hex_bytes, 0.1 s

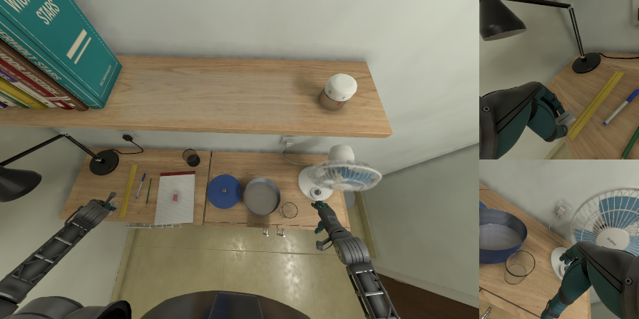R 344 770 27, 0 100 -1, 9 1 100, 96, tips 15 -12 123, 21 106 124, 4 106 125, -13 107 122. L -621 796 75, -1 100 -1, 95 0 -30, 18, tips 15 -29 124, 24 -62 125, 6 -61 125, -10 -42 56. Base. Head 5 68. Camera 946, 0 93 38, 100 0 0

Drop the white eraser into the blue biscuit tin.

8008008008008008000008008008008008008008008008008008008008849037D28078048A7F71800800800800800800800800800800800800800800800800800
